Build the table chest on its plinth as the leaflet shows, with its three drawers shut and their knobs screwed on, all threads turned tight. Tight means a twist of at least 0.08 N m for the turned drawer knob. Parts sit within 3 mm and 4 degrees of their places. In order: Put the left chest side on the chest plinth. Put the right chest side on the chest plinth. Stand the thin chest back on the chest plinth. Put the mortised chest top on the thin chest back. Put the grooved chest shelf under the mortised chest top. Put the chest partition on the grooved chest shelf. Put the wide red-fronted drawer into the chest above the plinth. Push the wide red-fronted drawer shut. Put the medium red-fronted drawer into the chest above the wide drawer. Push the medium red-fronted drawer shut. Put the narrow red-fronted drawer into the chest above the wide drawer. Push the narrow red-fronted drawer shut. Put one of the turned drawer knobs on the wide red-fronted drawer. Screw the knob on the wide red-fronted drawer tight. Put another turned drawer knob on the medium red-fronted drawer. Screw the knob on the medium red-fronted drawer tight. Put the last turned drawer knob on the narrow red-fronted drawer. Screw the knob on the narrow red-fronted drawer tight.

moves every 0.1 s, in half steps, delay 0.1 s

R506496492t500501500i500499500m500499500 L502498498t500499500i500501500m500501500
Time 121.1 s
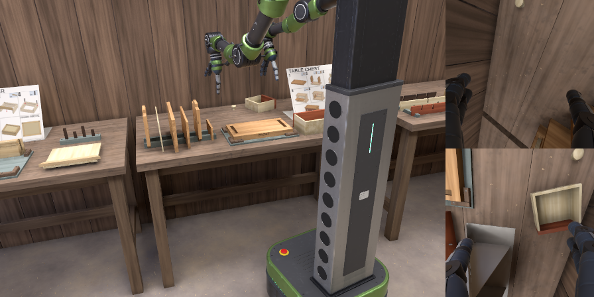C525 R558619745500600500457500590126t500425646i512574647m488574647e597532694 L478619720480588543537548421126t500575645i512426647m488426647e520569632

R496490496502504504500t500509500i500491500m500491500 L494486498502504504500t500491500i500509500m500509500
R480482499504508508500t500512500i500488500m500488500e500506496 L480466499506510508500t500488500i500512500m500512500
R456468506507516514500t500511500i500489500m500489500e500514492 L460438501509518516500t500489500i500511500m500511500
R434456510511522520500t500510499i500490499m500490499e501526486 L440414502513526522500t500489500i500511500m500511500
R420446511515528527500t500511500i500489500m500489500e501540484 L426396503517532529500t500489500i500511500m500511500
R412440511515532531500t500511500i500489500m500489500 L418384503519534533500t500489500i500511500m500511500
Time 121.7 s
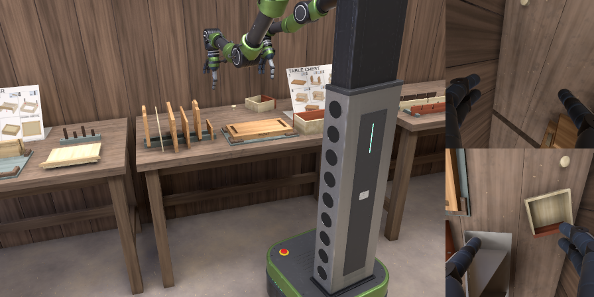C525 R551615747493600504465494593101t500440646i512558647m488558647e597536692 L472610721477584550526554420102t500560646i512441647m488441647e518569631

R408436511517534533500t500512500i500488500m500488500 L414380503519536535500t500489500i500511500m500511500
R405436513517534533500t500511500i500489500m500489500 L414378503519536535500t500489500i500511500m500511500
R403436515517534533500t500511500i500489500m500489500 L414378501519536535500t500489500i500511500m500511500
R401436518517534535500t500511500i500488500m500488500 L416382503519536533500t500489500i500511500m500511500
R401438518517534535500t500512500i500488500m500488500 L426396501517532531500t500489500i500512500m500512500
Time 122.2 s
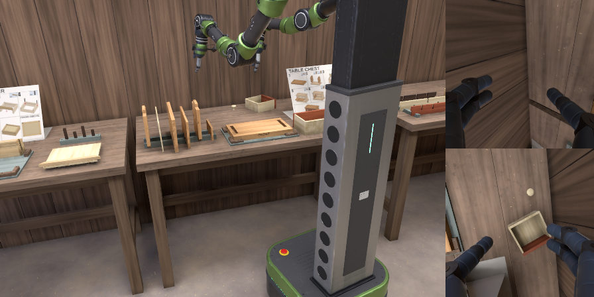C525 R532603751476595518489479597068t500457646i512542647m488542647e596541688 L456587723474571565494566425069t500544646i512458647m488458647e513567630

R399438518517534535500t500512500i500488500m500488500 L440414502515524525500t500488500i500512500m500512500
R401438516517534533500t500505500i500497500m500497500 L462440501509516516500t500488500i500512500m500512500
R401436518517534533500t500510498i500492499m500492499 L480464499506510510500t500490498i500507499m500507499
R403438517517534533500t500504500i500496500m500496500 Lt500496500i500504500m500504500
R405440517515532533500t500510497i500492498m500492498 L500492498t500491497i500507498m500507498
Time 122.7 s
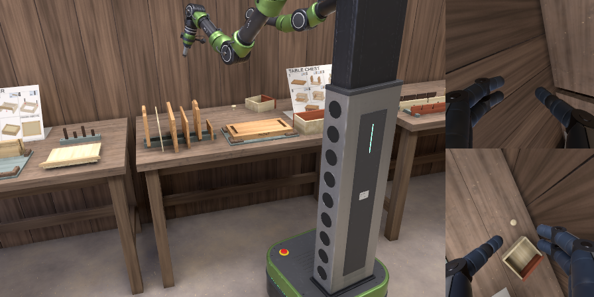C525 R512592755463586535516469593042t500471645i512530647m488530647e592540685 L446574723476563574475570433038t500527645i512472647m488472647e509564630

R419448515513528528500t500521493i500483495m500483495 Lt500483495i500514497m500514497
R436458512511522522500t500506499i500495499m500495499 Lt500501500i500501500m500501500
R458472508509516516500t500494502i500503501m500503501 Li500496501m500496501
R478482503i500508503m500508503
hold
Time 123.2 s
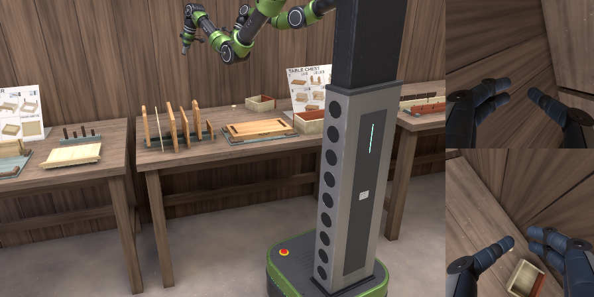C525 R498584759457576548536466587027t500478644i512522645m488522645e588538684 L445573723476562574474570433031t500524645i512476646m488476646e508564630

Rt500497501
hold
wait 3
R506498496 L504496498
R510496494 L506496498
hold
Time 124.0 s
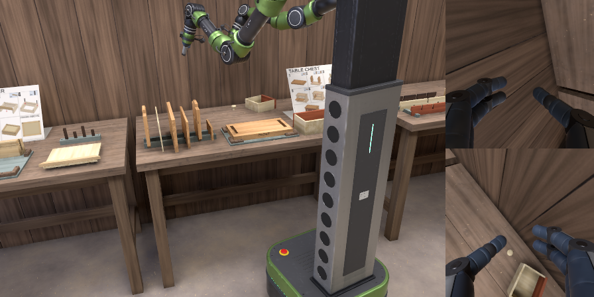C525 R497583759456575550538465586036t500473645i512525647m488525647e588538683 L445573723476562574474570433036t500527645i512474646m488474646e509565630

L506496498
hold
hold
R504498496
B498502499
B494508497
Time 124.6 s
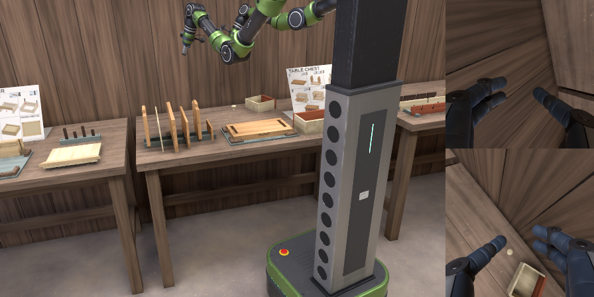C525 R497583759456575550538465586036t500473645i512525647m488525647e588539683 L446573723476562574474570433036t500527645i512474646m488474646e509565629

B489516494
B483525491
B477533488
B472540485
B468546483
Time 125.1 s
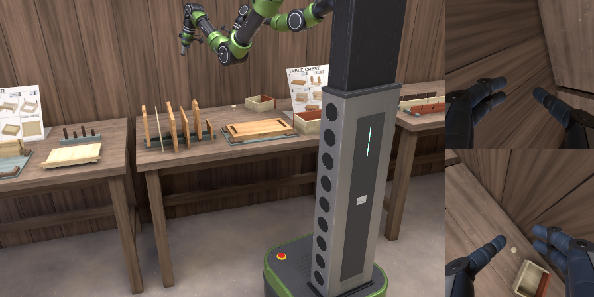C525 R496583750458575551540466585036t500473645i512525647m488525647e584540669 L444573716478562575472569434036t500527645i512474646m488474646e502565618

R500496494500500500500 B465550481
R502498498 B462554480
B461557478
B460559478
B459559478
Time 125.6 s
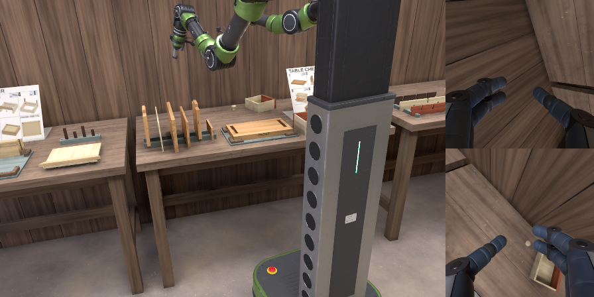C525 R492582729462575554546466582036t500473645i512525647m488525647e573539641 L437573699483562576467570436036t500527645i512474646m488474646e488565597

B460558479
B462556479
B464552480
B467547482
B471541485
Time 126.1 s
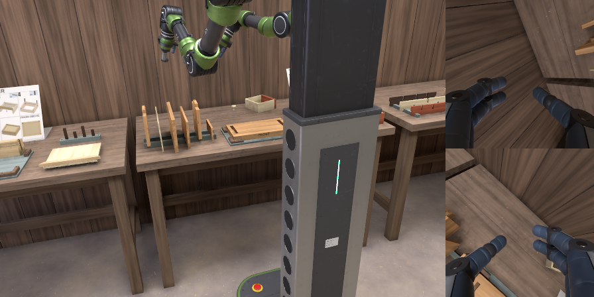C525 R484582706466575556552465578036t500473645i512525647m488525647e560539614 L427573680489562578463570439036t500527645i512474646m488474646e472564576

B476534487
B481527490
B486519493
B492511496
hold
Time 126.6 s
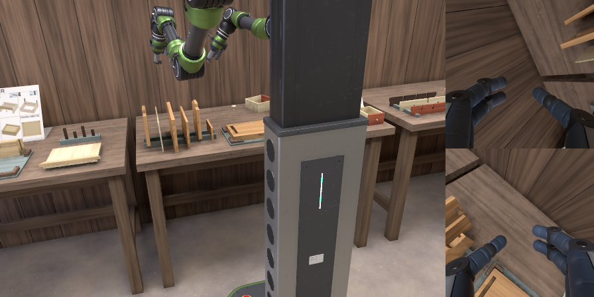C525 R480582695468575558555465576036t500473645i512525647m488525647e553539602 L422573672492562578460570440036t500527645i512474646m488474646e464564567

hold
hold
hold
hold
hold
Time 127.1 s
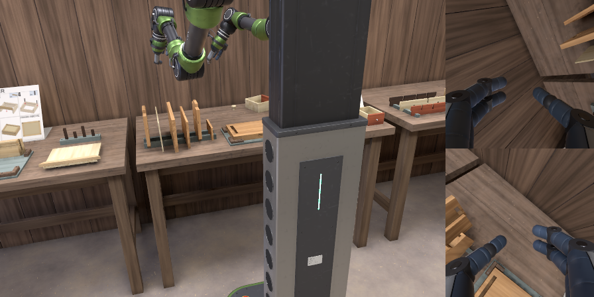C525 R481583696468575557555466576036t500473645i512525647m488525647e553539602 L423573672492562578460570440036t500527645i512474646m488474646e464565567

hold
hold
hold
hold
hold
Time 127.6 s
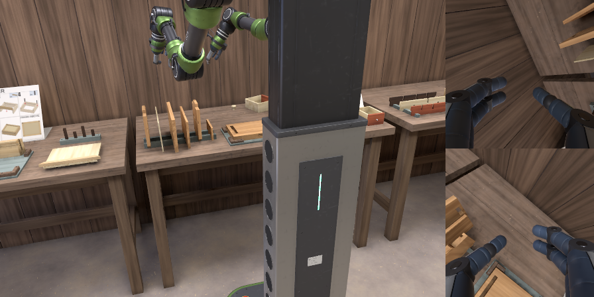C525 R480583695468575558555466576036t500473645i512525647m488525647e553539602 L422573672492562578460570440036t500527645i512474646m488474646e464565567

hold
hold
R504500496 L502500496
R504508496e498500504 L504508498e500506504
R504522498e500514504 L504522498e500520504
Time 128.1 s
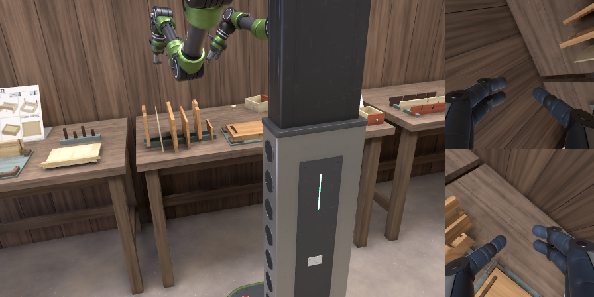C525 R480583695468575558555465576036t500473645i512525647m488525647e553539602 L422573672492562578460570440036t500527645i512474646m488474646e464565567

R504538496e498532504 L504540498e500538504
R504554496e498542504 L502554498e500550502
R504564496e500548504 L502566498e500556500
R504566496e500548504 L502564498e500556500
R504562496e498546504 L502562498e500556502
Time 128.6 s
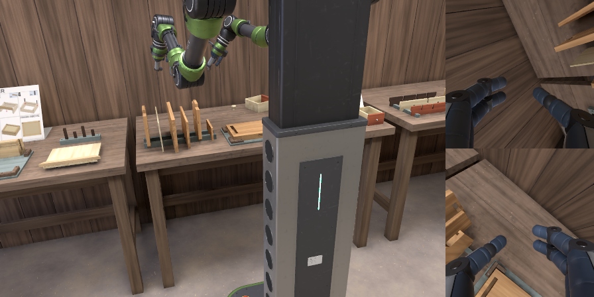C525 R480593695468575557555466576036t500473645i512525647m488525647e553548602 L422584672492562578460570440036t500527645i512474646m488474646e464574566

R504554496e498546504 L504554498e500554504
R504552496e498546506 L504554498e500554504
R504552498e498546506 L504554498e500554504
R502554498e498548506 L502554498e500554504
R502558498e498550504 L502558498e498556504
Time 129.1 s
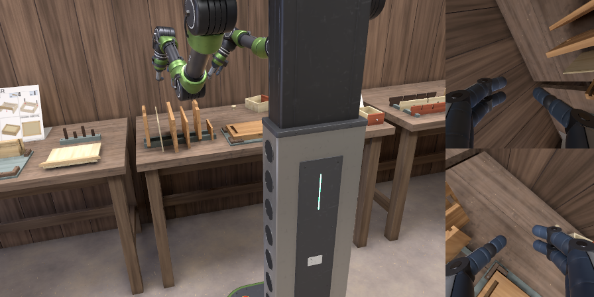C525 R481604695468575558555466576036t500473645i512525647m488525647e553559602 L422595672492562578460570440036t500527645i512474646m488474646e464585566

R502558496e498552504 L502558498e498558504
R504560496e500554504 L502560498e500558504
R504558496e500554504 L502556498e500558504
R504556496e500554504 L504554498e498556504
R504548496e498552504 L504546498e498554506
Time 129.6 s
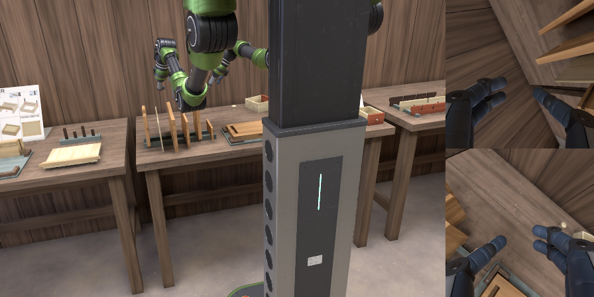C525 R480616695468575558555466576036t500473645i512525647m488525647e553571602 L422606672492562578460570440036t500527645i512474646m488474646e464597567

R504534496e498540504 L504536498e498542506
hold
hold
R504502496
hold
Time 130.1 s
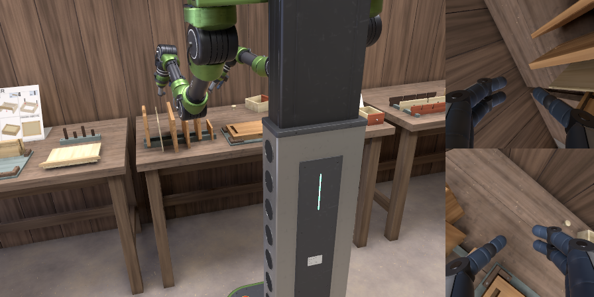C525 R481620695468575558555465576036t500473645i512525647m488525647e553577602 L423611672492562578460570440036t500527645i512474646m488474646e464602567

hold
hold
hold
R490488494504506504500 L494500492498504506500
R476476487508514510500 L489500484496510512500
